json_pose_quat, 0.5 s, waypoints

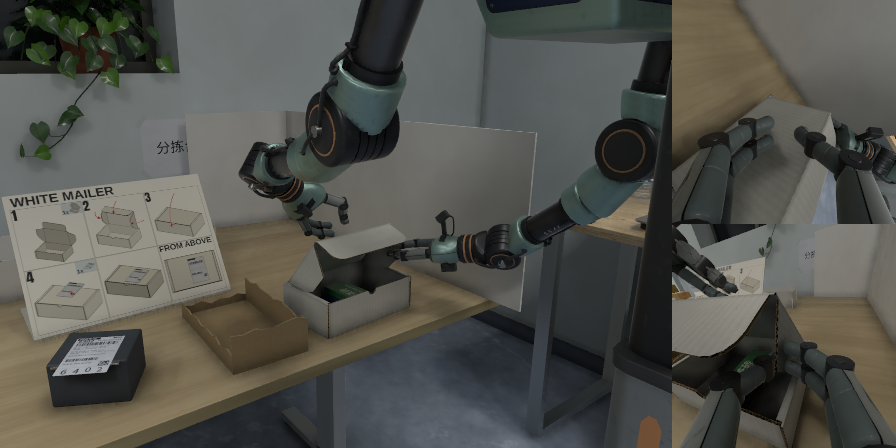R 536 -113 120, 86 46 -20, 46 -89 -7, 0, tips 0 -8 145, 12 7 147, -12 7 146. L 587 13 194, 16 -77 -62, -60 -57 56, 21, tips 0 20 146, 12 -18 146, -12 -19 147. Base. Camera -315 612 495, 80 -53 -27, -56 -83 -1
{"right": {"position": [0.536, -0.113, 0.120], "rotation": [0.178, -0.757, -0.160, -0.608], "gripper": 0.000, "thumb": [0.000, -0.008, 0.145], "index": [0.012, 0.007, 0.147], "middle": [-0.012, 0.007, 0.146]}, "left": {"position": [0.587, 0.013, 0.194], "rotation": [0.385, 0.862, -0.256, 0.209], "gripper": 0.021, "thumb": [0.000, 0.020, 0.146], "index": [0.012, -0.018, 0.146], "middle": [-0.012, -0.019, 0.147]}, "base": [0.000, 0.000, 0.000]}

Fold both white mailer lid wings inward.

{"right": {"rotation": [0.180, -0.755, -0.161, -0.610], "thumb": [0.000, -0.002, 0.143], "index": [0.012, 0.004, 0.146], "middle": [-0.012, 0.004, 0.146]}, "left": {"position": [0.576, 0.006, 0.178], "rotation": [0.411, 0.851, -0.267, 0.188], "middle": [-0.012, -0.018, 0.147]}}
